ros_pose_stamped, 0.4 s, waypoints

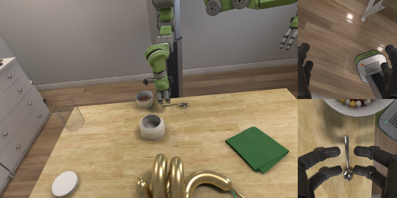R 339 -511 44, 8 7 -99, -62 79 0, 20, tips 18 -18 130, 18 18 131, -18 17 130, -18 -17 130. L 668 207 137, 11 -8 -99, -37 -93 4, 126, tips 18 74 147, 18 -74 147, -18 -74 147, -18 74 147. Camera 843 -1006 644, -61 47 -63, 69 72 -13
right_pose: {position: {x: 0.3387, y: -0.5111, z: 0.0441}, orientation: {x: -0.326, y: 0.944, z: 0.020, w: 0.051}}
right_gripper: {position: 0.0199}
right_thumb: {thumb_x: 0.0184, thumb_y: -0.0179, thumb_z: 0.1304}
right_index: {index_x: 0.0184, index_y: 0.0179, index_z: 0.1307}
right_middle: {middle_x: -0.0184, middle_y: 0.0174, middle_z: 0.1302}
right_ring: {ring_x: -0.0184, ring_y: -0.0174, ring_z: 0.1303}
left_pose: {position: {x: 0.6679, y: 0.2073, z: 0.1365}, orientation: {x: 0.980, y: -0.185, z: 0.062, w: 0.031}}
left_gripper: {position: 0.1261}
left_thumb: {thumb_x: 0.0184, thumb_y: 0.0740, thumb_z: 0.1466}
left_index: {index_x: 0.0184, index_y: -0.0741, index_z: 0.1465}
left_middle: {middle_x: -0.0184, middle_y: -0.0741, middle_z: 0.1465}
left_ring: {ring_x: -0.0184, ring_y: 0.0741, ring_z: 0.1465}

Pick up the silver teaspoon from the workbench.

right_pose: {position: {x: 0.3397, y: -0.5109, z: -0.0012}, orientation: {x: -0.327, y: 0.944, z: 0.019, w: 0.052}}
right_gripper: {position: 0.0192}
right_thumb: {thumb_x: 0.0184, thumb_y: -0.0184, thumb_z: 0.1303}
right_index: {index_x: 0.0184, index_y: 0.0176, index_z: 0.1303}
right_middle: {middle_x: -0.0184, middle_y: 0.0177, middle_z: 0.1303}
right_ring: {ring_x: -0.0184, ring_y: -0.0177, ring_z: 0.1304}
left_pose: {position: {x: 0.6679, y: 0.2070, z: 0.1364}, orientation: {x: 0.980, y: -0.185, z: 0.062, w: 0.032}}
